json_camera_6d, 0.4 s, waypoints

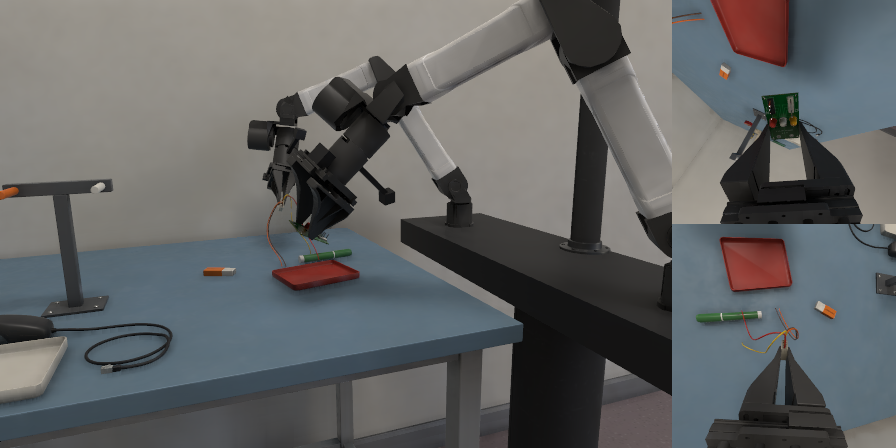R -121 -53 1056, -9 95 -31, -96 -17 -24, 7. L -45 4 778, -68 73 8, 51 56 -65, 39. Camera 276, -3 -98 -19
{"right": {"position": [-0.121, -0.053, 1.056], "rotation": [0.278, -0.277, -0.920, -0.957, -0.167, -0.239], "gripper": 0.007}, "left": {"position": [-0.045, 0.004, 0.778], "rotation": [0.520, 0.402, 0.753, 0.514, 0.557, -0.652], "gripper": 0.039}}

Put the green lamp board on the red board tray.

{"right": {"position": [-0.135, -0.032, 1.125], "rotation": [0.143, -0.144, -0.979, -0.990, -0.039, -0.139], "gripper": 0.000}, "left": {"position": [-0.049, 0.012, 0.856], "rotation": [0.643, 0.523, 0.559, 0.387, 0.408, -0.827], "gripper": 0.029}}
